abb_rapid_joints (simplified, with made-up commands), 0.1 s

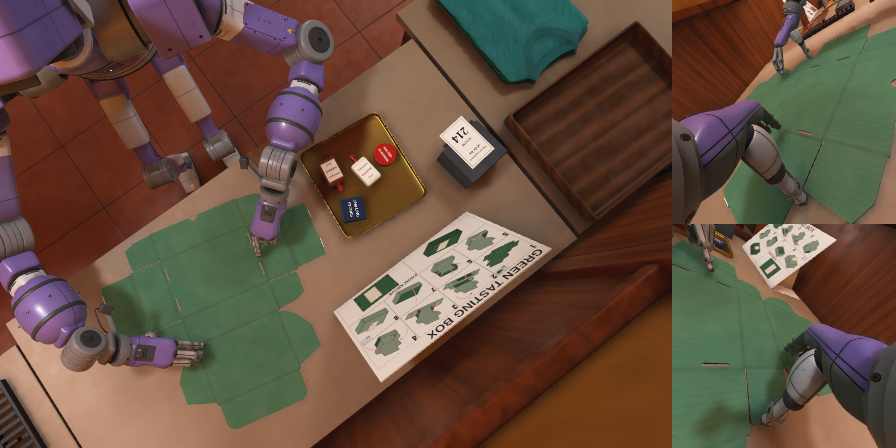R joints 84 31 -46 64 81 -57 -44, 651 -145 22, 7 12 -99, 57 81 14, 96, tips 16 -10 123, 21 106 124, 4 106 125, -13 107 122. L joints 52 51 -34 116 52 -52 2, 493 155 20, 10 -9 -99, -76 64 -14, 72, tips 15 13 123, 15 -105 124, 6 -43 74, -10 -40 66. Torso joints 334. Base. Camera 711 245 1179, -14 6 -99, 42 91 0
T_ROB_R: MoveAbsJ [83.5,31.1,-46.1,64.4,81.3,-57.1,-43.7], v10, fine, tool0;
T_ROB_R: g_MoveTo 96.0;
T_ROB_R: Set_thumb [16.2,-9.7,123.1];
T_ROB_R: Set_index [21.1,105.7,124.2];
T_ROB_R: Set_middle [4.0,106.4,125.3];
T_ROB_R: Set_ring [-12.5,106.7,121.6];
T_ROB_L: MoveAbsJ [51.8,51.3,-34.5,116.0,51.8,-52.2,2.0], v10, fine, tool0;
T_ROB_L: g_MoveTo 72.0;
T_ROB_L: Set_thumb [15.1,12.8,122.8];
T_ROB_L: Set_index [15.0,-105.2,123.8];
T_ROB_L: Set_middle [6.0,-43.3,74.5];
T_ROB_L: Set_ring [-9.7,-40.1,66.2];
Set_torso [334.5];
Set_base [0.0,0.0,0.0];

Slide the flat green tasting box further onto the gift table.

T_ROB_R: MoveAbsJ [83.6,30.7,-46.0,63.8,81.3,-56.9,-44.2], v30, fine, tool0;
T_ROB_R: Set_thumb [15.0,-8.6,123.3];
T_ROB_R: Set_index [21.1,105.6,124.3];
T_ROB_R: Set_middle [3.9,106.3,125.3];
T_ROB_R: Set_ring [-12.6,106.7,121.6];
T_ROB_L: MoveAbsJ [51.6,51.3,-34.4,116.0,51.6,-51.9,1.9], v10, fine, tool0;
T_ROB_L: g_MoveTo 71.1;
T_ROB_L: Set_thumb [15.1,12.1,123.1];
T_ROB_L: Set_index [14.9,-105.4,124.1];
T_ROB_L: Set_middle [6.1,-43.2,74.2];
T_ROB_L: Set_ring [-9.8,-39.8,66.9];
